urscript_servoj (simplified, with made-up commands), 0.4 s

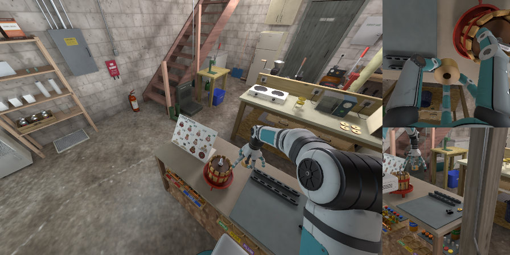R joints -29 34 92 -2 53 -12, 578 279 276, 3 -1 -100, 75 66 1, 48, tips 0 -31 146, 90 -29 144, 19 27 146, -18 26 146, -89 -29 145. Torso joints 799. Base. Camera 7 244 954, 57 49 -66, 65 -76 0
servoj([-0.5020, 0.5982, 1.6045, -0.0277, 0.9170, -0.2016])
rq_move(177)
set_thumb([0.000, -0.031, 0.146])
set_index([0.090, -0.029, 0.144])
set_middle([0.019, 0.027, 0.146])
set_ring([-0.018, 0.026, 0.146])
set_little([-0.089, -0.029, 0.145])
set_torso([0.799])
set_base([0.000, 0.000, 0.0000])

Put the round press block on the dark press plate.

servoj([-0.6834, 0.6143, 1.5023, -0.0302, 1.0087, -0.0209])
rq_move(201)
set_thumb([0.000, -0.023, 0.143])
set_index([0.090, -0.029, 0.145])
set_middle([0.016, 0.019, 0.144])
set_ring([-0.014, 0.019, 0.144])
set_base([0.000, 0.000, 0.0001])
